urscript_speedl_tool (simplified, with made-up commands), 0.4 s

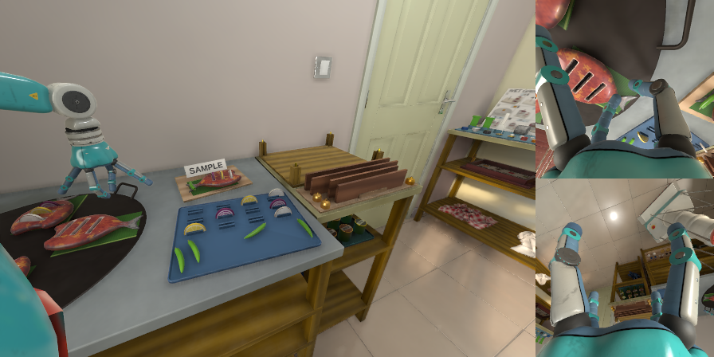R 435 -90 -163, 0 100 0, -77 0 64, 126, tips 0 -73 123, 72 0 123, 0 72 123, -72 0 123. L -403 256 433, 0 100 1, -22 -1 97, 18, tips 0 16 123, 96 0 109, 0 -16 123, -96 0 109. Base. Head 40 27. Camera 333, 0 45 89, 100 0 0

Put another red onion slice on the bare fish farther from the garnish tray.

right: speedl(in_tool([0.000, 0.000, 0.000, 0.00, 0.00, 0.00]), a=5)
right: rq_move(0)
right: set_thumb([0.000, 0.000, 0.000])
right: set_index([0.000, 0.000, 0.000])
right: set_middle([0.000, 0.000, 0.000])
right: set_ring([0.000, 0.000, 0.000])
left: speedl(in_tool([-0.273, -0.073, 0.000, -0.01, 0.01, -0.08]), a=5)
left: rq_move(217)
left: set_thumb([0.000, 0.000, 0.000])
left: set_index([0.000, 0.000, 0.000])
left: set_middle([0.000, 0.000, 0.000])
left: set_ring([0.000, 0.000, 0.000])
set_base([0.000, 0.000, 0.000])
set_head([0.00, 0.00])
